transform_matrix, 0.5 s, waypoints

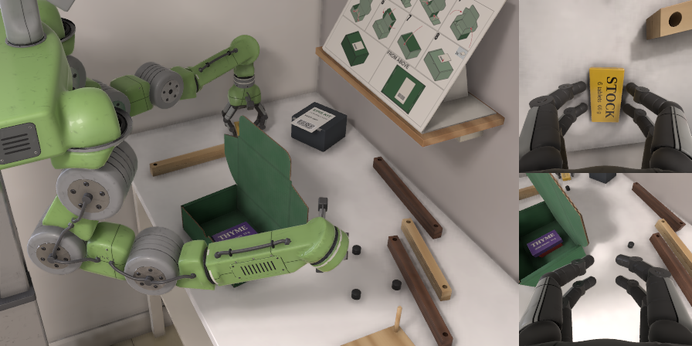R 505 -233 140, 38 63 -67, 87 -50 2, 30, tips 18 -24 147, 18 23 146, -18 23 147, -18 -23 146. L 626 424 16, 0 0 -100, -97 23 0, 56, tips 18 36 146, 18 -36 146, -18 -36 146, -18 36 146. Base. Camera -70 -1161 1125, 34 73 -59, 91 -43 0
right matrix: 0.326 0.867 0.377 0.505 0.591 -0.498 0.634 -0.233 0.738 0.016 -0.675 0.140; gripper: 0.030; thumb: 0.018 -0.024 0.147; index: 0.018 0.023 0.146; middle: -0.018 0.023 0.147; ring: -0.018 -0.023 0.146
left matrix: -0.227 -0.974 -0.003 0.626 -0.974 0.227 0.000 0.424 0.001 0.003 -1.000 0.016; gripper: 0.056; thumb: 0.018 0.036 0.146; index: 0.018 -0.036 0.146; middle: -0.018 -0.036 0.146; ring: -0.018 0.036 0.146
base: 0.000 0.000 0.000

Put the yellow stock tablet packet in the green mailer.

right matrix: 0.326 0.867 0.377 0.504 0.591 -0.498 0.634 -0.233 0.738 0.016 -0.675 0.141
left matrix: -0.227 -0.974 -0.001 0.626 -0.974 0.227 0.001 0.424 -0.001 0.001 -1.000 0.015; gripper: 0.050; thumb: 0.018 0.031 0.146; index: 0.018 -0.032 0.146; middle: -0.018 -0.032 0.146; ring: -0.018 0.032 0.146
